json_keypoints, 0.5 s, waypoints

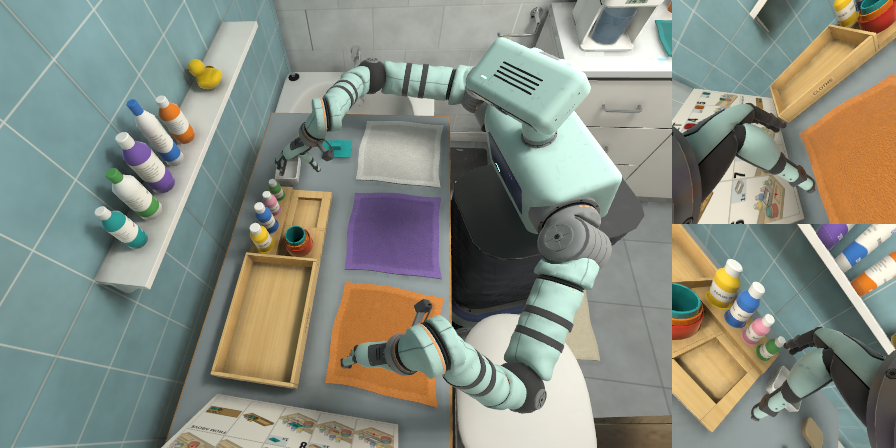R 663 -146 942, 0 0 -100, 98 -19 0, 81, tips 12 -11 103, 18 89 104, 3 90 105. L 581 364 949, 0 0 -100, -99 16 0, 78, tips 12 7 104, 17 -82 106, 3 -85 105. Base. Camera 588 478 1693, 1 -50 -86, -98 18 -11
{"right": {"points": [662.3, -146.6, 1061.9, 613.5, -136.5, 941.7, 712.3, -155.7, 942.1], "thumb": [12.3, -10.7, 103.0], "index": [18.0, 88.8, 104.4], "middle": [3.1, 89.5, 105.0]}, "left": {"points": [580.9, 364.1, 1068.8, 532.8, 372.0, 948.6, 630.0, 356.7, 949.0], "thumb": [12.2, 7.2, 104.3], "index": [17.5, -82.2, 106.3], "middle": [3.2, -85.5, 105.3]}, "base": [0.0, 0.0, 0.000]}

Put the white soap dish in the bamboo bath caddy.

{"right": {"points": [675.9, -216.6, 1041.2, 627.5, -205.9, 920.8, 725.6, -228.5, 921.5], "thumb": [12.3, -10.9, 103.0], "index": [17.9, 88.4, 104.5], "middle": [3.2, 89.7, 105.0]}, "left": {"points": [580.8, 363.7, 1068.9, 532.9, 371.8, 948.7, 629.7, 356.5, 949.0], "thumb": [12.4, 6.5, 104.7], "index": [17.6, -85.7, 105.0], "middle": [3.3, -85.9, 105.3]}, "base": [-0.1, 0.0, 0.000]}
